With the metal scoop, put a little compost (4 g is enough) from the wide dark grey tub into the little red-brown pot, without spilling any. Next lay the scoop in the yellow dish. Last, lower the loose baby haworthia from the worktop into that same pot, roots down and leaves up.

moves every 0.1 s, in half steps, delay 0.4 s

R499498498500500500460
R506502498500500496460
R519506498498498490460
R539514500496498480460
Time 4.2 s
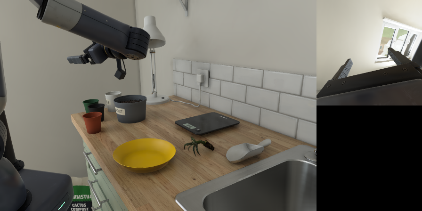C517 R439513453420507560448543426110e421467383

R560522502493498468460
R581530502490496456460
R601538502487494449467
R613544499486494443500
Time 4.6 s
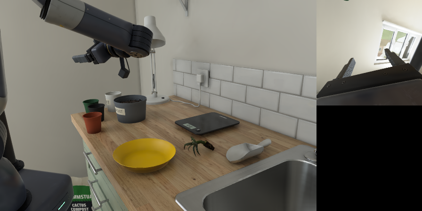C517 R442514453420512559451545425087e423467384

R618548496485496441500
R619548492486496443500
R620548489486494443500
R619548487486494443500
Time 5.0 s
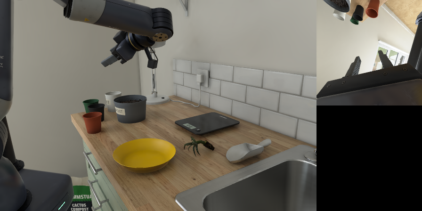C517 R462521454428543554470552420051e431470387

R620548485487496445500
R620550480487496445500
R619550479487494445500
R617548478488494446500
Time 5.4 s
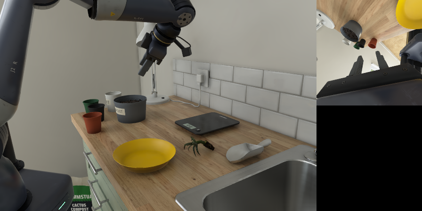C517 R489532453451575545497550414040e440475390

R617550473488496446500
R618550470488496446500
R614548470488496448500
R610550467489496450500
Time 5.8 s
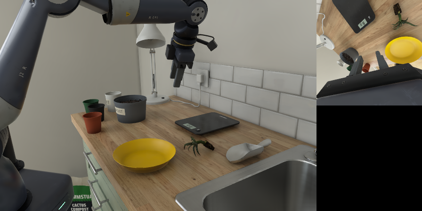C517 R515543449484592536519538410040e447480393

R609550465487496451500
R609552464489496455500
R604552463492496462500
R599552461495498474500
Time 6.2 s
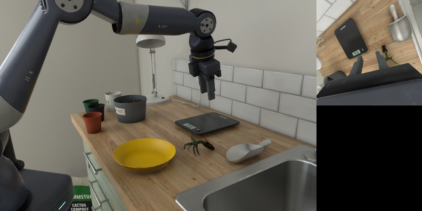C517 R541554443519594527533520408040e453484394

R592554460496500486500
R573546466
R549532477
R525516487
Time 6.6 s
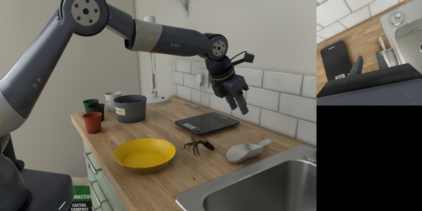C517 R565566435545586522540502408040e461491395

R508506494
hold
R497498499
hold
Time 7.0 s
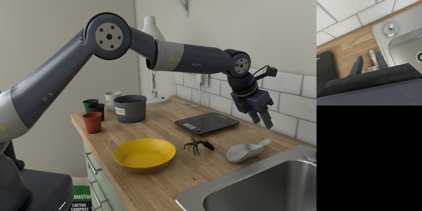C517 R580575429548585521540500408040e472503394

hold
hold
R495496498
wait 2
R497500499
R502514499500498500500
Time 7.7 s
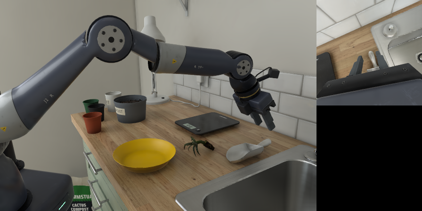C517 R580575429548585521539500408040e473505393

R507532501500496500500
R512546502502496499500
R514550503502496499500
R510546502
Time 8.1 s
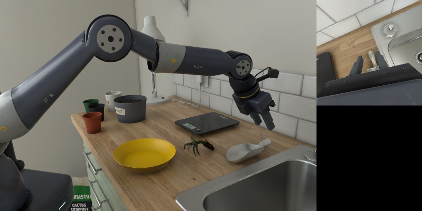C517 R580576429549585521540500408040e473505393

R507534501500498500500
R503522503
R503518501
R501510502
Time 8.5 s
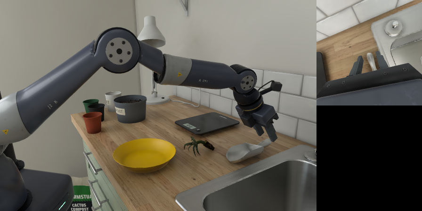C517 R583586429548585523542500409040e477511394

hold
hold
R497496499499500498460
hold
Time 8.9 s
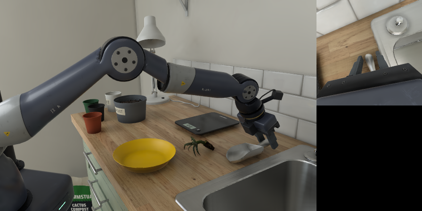C517 R585592430547585523543500410040e479516394

R497498499500500500500
hold
hold
hold
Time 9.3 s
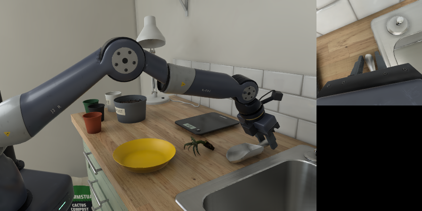C517 R585592430548585523543500410031e479516395

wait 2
R497476499
R497452499
R499426498
R495416498
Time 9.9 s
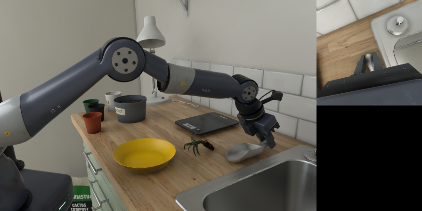C517 R585592430548585523543500410022e479516395

R481412506500506500500
R462418519500512500500
R433434536500522500500
R407452547501530502500
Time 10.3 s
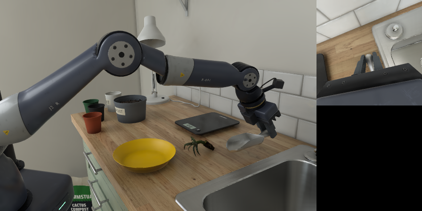C517 R585581430548585523543500410022e478513394

R392464553500534500500
R389474551498534501500
R387486547501536502500
R385494546501538502500
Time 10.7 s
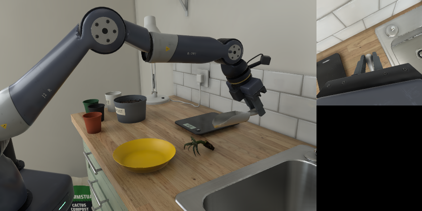C517 R574565436551585517531500405022e469500396

R383504542501536502500
R382514540501536502500
R383526536501538502500
R384534533499538503500
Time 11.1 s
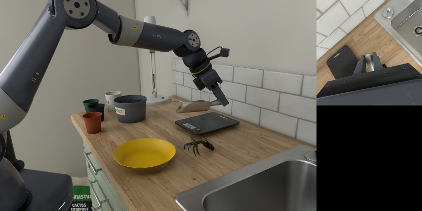C517 R550561447553584503504500400022e452486402

R386542530501536502500
R387552527501534502500
R392558523501528502500
R402560521501520502500
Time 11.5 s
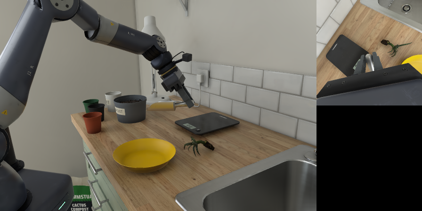C517 R524565456552584488476500403022e440481409

R426548515501512502500
R453532507
R477514501501502502500
R493504499
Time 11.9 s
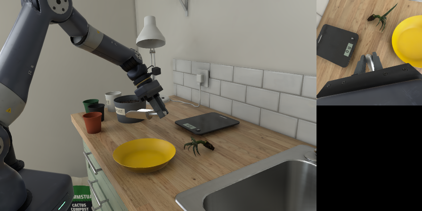C517 R500577462548584476455500411022e432482416

hold
hold
hold
hold
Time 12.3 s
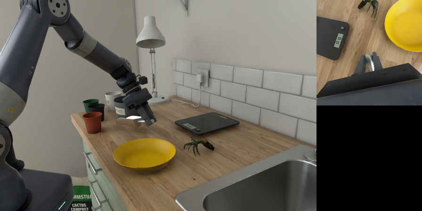C517 R492583464547585474451500413022e429483421

R502498499
hold
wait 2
R499510498501500502500
R499522498502500504500
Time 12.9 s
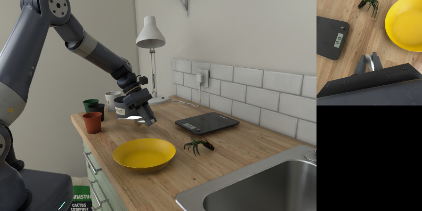C517 R492583464546585474451500413022e429484421

R499530498504500505500
R499532498504500505500
R499526498
R499516498501500502518
R497506499
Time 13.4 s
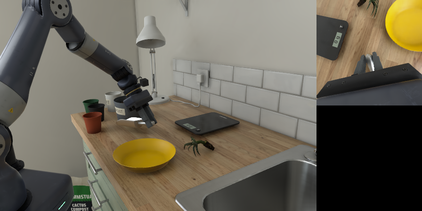C517 R492586464545585474451500413022e430485422

hold
hold
hold
hold
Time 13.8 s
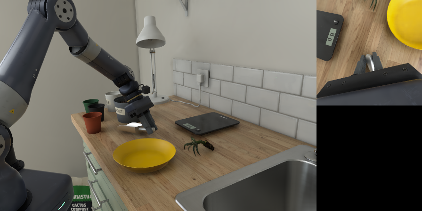C517 R492592464544587476451500413027e432487423

R499496498502500506500
R499494498508500514500
R499492498515502524500
R497490499520502535500
R497486499524502544500
